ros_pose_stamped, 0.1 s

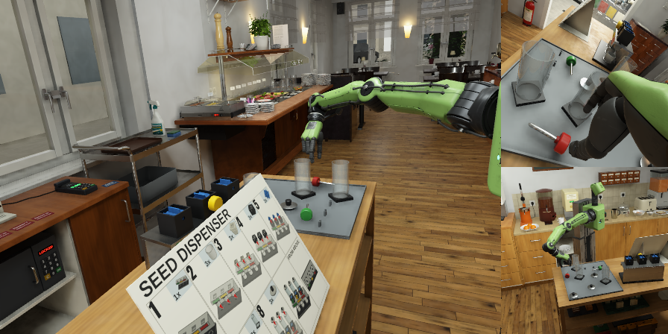R 281 -668 122, -2 10 -99, 71 70 6, 32, tips 14 14 124, 15 79 126, 6 43 75, -10 40 66. Base. Camera 768 552 519, -18 -94 -30, -97 21 -8
pose: {position: {x: 0.2811, y: -0.6683, z: 0.1217}, orientation: {x: -0.386, y: -0.921, z: -0.042, w: 0.029}}
gripper: {position: 0.0322}
thumb: {thumb_x: 0.0144, thumb_y: 0.0140, thumb_z: 0.1243}
index: {index_x: 0.0145, index_y: 0.0791, index_z: 0.1257}
middle: {middle_x: 0.0065, middle_y: 0.0432, middle_z: 0.0746}
ring: {ring_x: -0.0097, ring_y: 0.0405, ring_z: 0.0658}
base: {forward: 0.0000, left: 0.0000, turn_left: 0.000}

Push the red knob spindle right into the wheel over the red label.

pose: {position: {x: 0.2811, y: -0.6688, z: 0.1156}, orientation: {x: -0.386, y: -0.921, z: -0.041, w: 0.028}}
gripper: {position: 0.0326}
index: {index_x: 0.0147, index_y: 0.0800, index_z: 0.1257}
middle: {middle_x: 0.0065, middle_y: 0.0432, middle_z: 0.0747}
ring: {ring_x: -0.0097, ring_y: 0.0404, ring_z: 0.0659}
base: {forward: 0.0001, left: 0.0000, turn_left: 0.000}
